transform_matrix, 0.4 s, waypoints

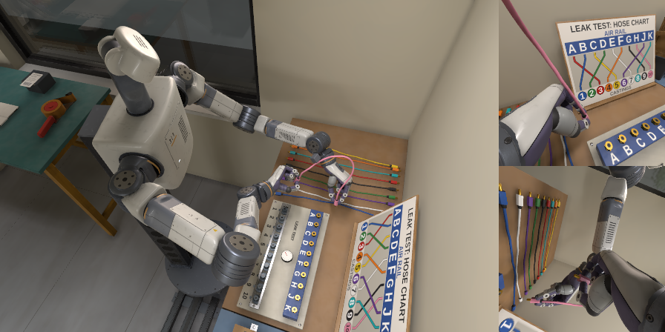R 521 18 205, 93 14 -33, -13 99 7, 0, tips 15 37 103, 18 59 109, 6 45 62, -10 43 56, -22 42 50. L 657 1 122, -7 -56 -83, -96 27 -10, 2, tips 15 -34 124, 16 -58 126, 7 -45 63, -10 -43 56, -22 -42 51. Base. Camera 504 -634 1203, -14 57 -81, 99 13 -8
right matrix: -0.337 -0.126 0.933 0.521 0.028 0.989 0.143 0.018 -0.941 0.075 -0.330 0.205; gripper: 0.000; thumb: 0.015 0.037 0.103; index: 0.018 0.059 0.109; middle: 0.006 0.045 0.062; ring: -0.010 0.043 0.056; little: -0.022 0.042 0.050
left matrix: -0.276 -0.958 -0.074 0.657 -0.784 0.269 -0.559 0.001 0.556 -0.096 -0.826 0.122; gripper: 0.002; thumb: 0.015 -0.034 0.124; index: 0.016 -0.058 0.126; middle: 0.007 -0.045 0.063; ring: -0.010 -0.043 0.056; little: -0.022 -0.042 0.051
base: 0.000 0.000 0.000

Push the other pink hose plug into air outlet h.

right matrix: -0.283 -0.072 0.956 0.529 -0.017 0.997 0.070 -0.075 -0.959 0.003 -0.284 0.163; thumb: 0.017 0.046 0.099; index: 0.021 0.045 0.100; middle: 0.006 0.045 0.063; ring: -0.010 0.043 0.055; little: -0.022 0.042 0.051
left matrix: -0.501 -0.842 -0.201 0.618 -0.779 0.540 -0.320 -0.111 0.377 -0.004 -0.926 0.140; gripper: 0.000; thumb: 0.016 -0.050 0.119; index: 0.019 -0.043 0.120; middle: 0.007 -0.044 0.064; ring: -0.010 -0.042 0.056; little: -0.021 -0.041 0.051
